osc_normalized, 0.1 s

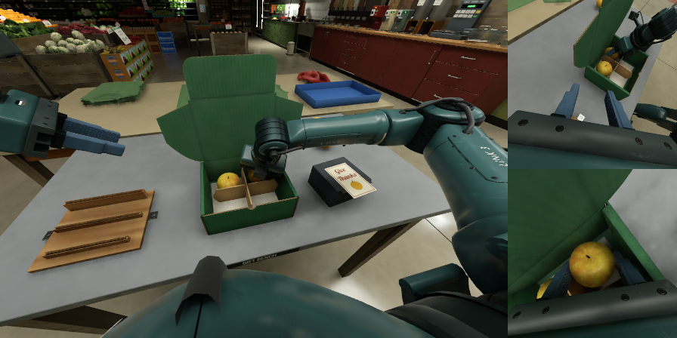R 469 -115 45, 43 0 -90, -37 -91 -18, 68. L 425 179 235, 32 -67 -67, -90 -43 0, 44. Base. Head -13 43. Camera 110 -18 415, 71 -16 -69, -22 -98 0

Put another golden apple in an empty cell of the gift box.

[0.005, -0.001, 0.000, 0.000, 0.000, 0.000, -0.50, 0.000, 0.000, 0.000, 0.000, 0.000, 0.000, 0.20, 0.000, 0.000, 0.000, 0.000, 0.000]
